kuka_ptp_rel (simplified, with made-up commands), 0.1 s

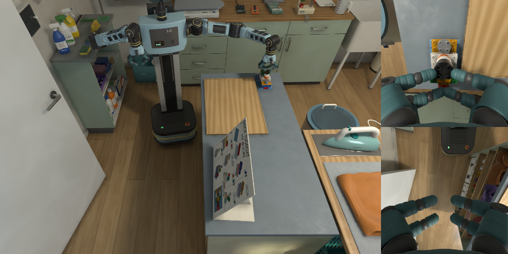R joints 109 47 -78 105 111 -111 -27, 414 -182 1145, 0 0 -100, 0 100 0, 19, tips 19 -18 109, 19 17 109, -19 17 109, -19 -17 109. L joints 64 78 -50 54 -102 97 -126, 411 661 976, 3 1 -100, -15 -99 -1, 20, tips 19 17 107, 19 -19 107, -19 -6 108, -19 6 108. Torso joints 685. Base. Camera 1763 -64 2037, -66 9 -75, 16 99 -3

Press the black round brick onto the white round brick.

R: PTP_REL {A1 0.00, A2 0.10, A3 0.02, A4 0.08, A5 0.02, A6 0.00, A7 -0.01}
R: GRIP(19.0)
L: PTP_REL {A1 0.41, A2 0.06, A3 0.13, A4 0.16, A5 -0.24, A6 0.49, A7 0.05}
L: GRIP(5.1)
